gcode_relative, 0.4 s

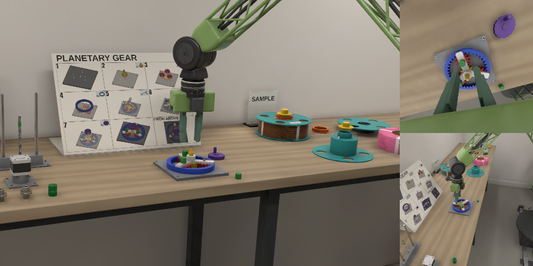R 923 63 71, 0 0 -100, -55 -84 0, 30. Base. Camera -38 1381 521, 56 -79 -25, -81 -59 6

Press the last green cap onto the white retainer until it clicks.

G91 G1 X-79.1 Y-7.7 Z-15.8 A0.0 B-0.2 C7.2 S29.8
